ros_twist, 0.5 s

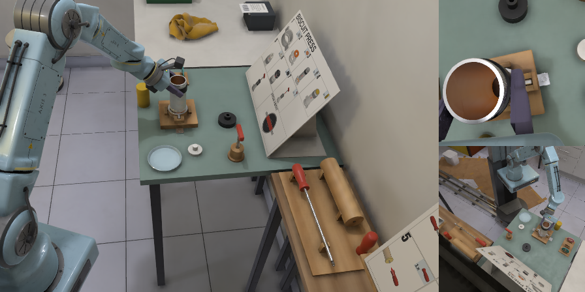R 661 -150 923, 27 -67 -69, -92 -38 0, 55. Base. Camera -205 -443 1690, 67 11 -74, 26 -96 8

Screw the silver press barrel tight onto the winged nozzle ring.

twist: {linear: {x: -0.002, y: -0.001, z: -0.004}, angular: {x: 0.00, y: -0.02, z: 0.00}}
gripper: {position: 0.045}
cmd_vel: {linear: {x: 0.000, y: 0.000}, angular: {z: 0.000}}
